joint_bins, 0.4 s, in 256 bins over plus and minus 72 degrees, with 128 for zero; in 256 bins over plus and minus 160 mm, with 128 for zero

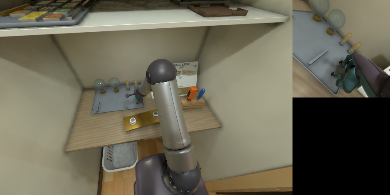R joints -10 46 0 97 60 0 -60, 625 125 902, 0 0 -100, 98 20 0, 8, tips 17 31 106, 18 64 108, 7 43 74, -10 40 65, -22 40 58. Torso joints 730. Base. Camera 20 143 1613, 65 -10 -75, -15 -99 0

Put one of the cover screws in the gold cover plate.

128 128 128 128 128 128 128 21 128 128 128 128 128 128 128 128 128 128 128 128 128 127 128 128 128 128 128
